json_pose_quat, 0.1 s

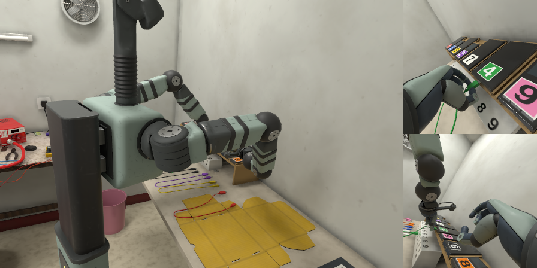R 562 -3 216, 24 83 -50, 54 31 78, 13, tips 14 21 91, 14 58 91, 5 36 62, -8 34 56. L 635 220 104, 39 -11 -91, -41 -91 -7, 0, tips 15 -32 91, 15 -51 92, 5 -38 53, -8 -36 47. Base. Camera -311 -718 647, 65 68 -33, 74 -67 8
{"right": {"position": [0.562, -0.003, 0.216], "rotation": [0.041, -0.309, -0.809, -0.499], "gripper": 0.013, "thumb": [0.014, 0.021, 0.091], "index": [0.014, 0.058, 0.091], "middle": [0.005, 0.036, 0.062], "ring": [-0.008, 0.034, 0.056]}, "left": {"position": [0.635, 0.220, 0.104], "rotation": [0.010, 0.955, -0.212, 0.209], "gripper": 0.000, "thumb": [0.015, -0.032, 0.091], "index": [0.015, -0.051, 0.092], "middle": [0.005, -0.038, 0.053], "ring": [-0.008, -0.036, 0.047]}, "base": [0.000, 0.000, 0.000]}

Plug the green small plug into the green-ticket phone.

{"right": {"thumb": [0.015, 0.021, 0.091], "index": [0.014, 0.057, 0.091]}, "left": {"position": [0.636, 0.218, 0.108], "rotation": [0.076, 0.958, -0.216, 0.171], "thumb": [0.019, -0.056, 0.072], "index": [0.020, -0.029, 0.074], "ring": [-0.008, -0.036, 0.048]}}
